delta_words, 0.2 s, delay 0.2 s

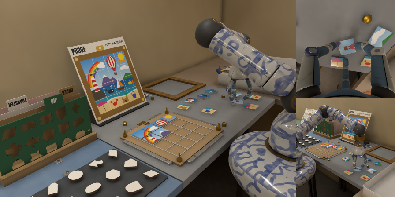R 391 465 1126, 1 100 0, 85 0 52, 53, tips 0 -35 147, 30 17 147, -30 17 146. Base. Camera 1321, -2 37 93, 100 6 0

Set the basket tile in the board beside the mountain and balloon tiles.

R down 12t500501500i500500500m501500500 B500500500
